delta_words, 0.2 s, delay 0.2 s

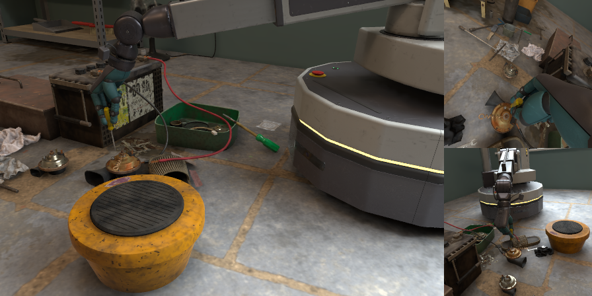R -272 351 851, 19 94 -27, -86 29 42, 0, tips 15 42 122, 27 60 122, 5 45 120, -8 29 64, -17 31 56. Camera 517, 1 45 89, 100 -3 0

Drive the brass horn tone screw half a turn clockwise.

R left 2 down 6 away 1 tipnear 2 ccw 7 tipleft 1t501516493i496489497m500500500r500501499l501500501
